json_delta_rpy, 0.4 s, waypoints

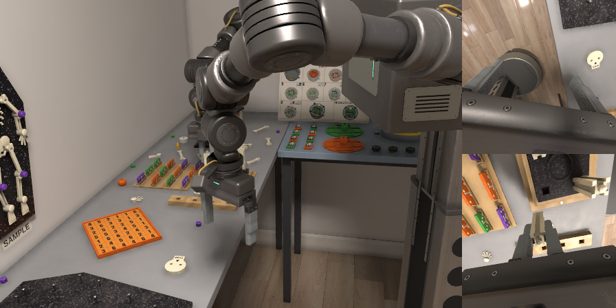R 522 -313 108, 0 0 -100, -95 30 0, 19. L 471 261 190, 0 0 -100, 67 -74 0, 110. Base. Camera 477 1040 655, -2 -93 -37, -100 4 -5

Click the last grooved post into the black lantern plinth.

{"right": {"position": {"x": -33.7, "y": -30.9, "z": -6.1}, "rotation": {"roll": 0.4, "pitch": 0.1, "yaw": -0.4}, "grip": 0.00}, "left": {"position": {"x": 0.1, "y": 0.4, "z": -0.8}}, "base": {"forward": -0.1, "left": 0.0, "turn_left": 0.0}}
